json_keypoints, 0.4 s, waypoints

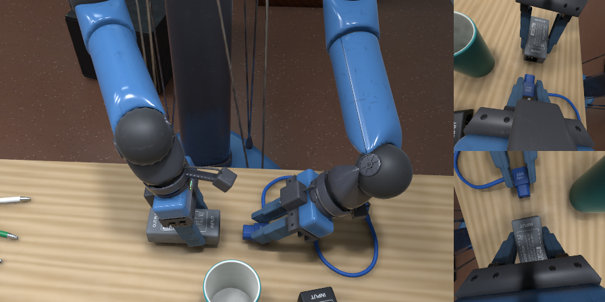R 465 -98 36, 6 25 -97, 97 -24 0, 52. L 495 7 41, -17 -67 -73, -97 24 1, 26. Base. Camera 850 -126 681, -63 13 -77, 20 98 0
{"right": {"points": [457.8, -128.2, 151.6, 430.3, -89.5, 35.7, 499.7, -106.5, 35.6]}, "left": {"points": [515.7, 87.1, 128.3, 473.0, 12.6, 41.4, 517.4, 1.5, 41.1]}, "base": [0.0, 0.0, 0.000]}

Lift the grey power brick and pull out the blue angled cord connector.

{"right": {"points": [456.3, -130.4, 141.8, 433.7, -93.0, 25.9, 493.4, -107.8, 25.8]}, "left": {"points": [515.9, 86.0, 117.8, 485.4, 9.2, 30.1, 505.5, 4.2, 30.0]}, "base": [-0.1, -0.1, 0.000]}
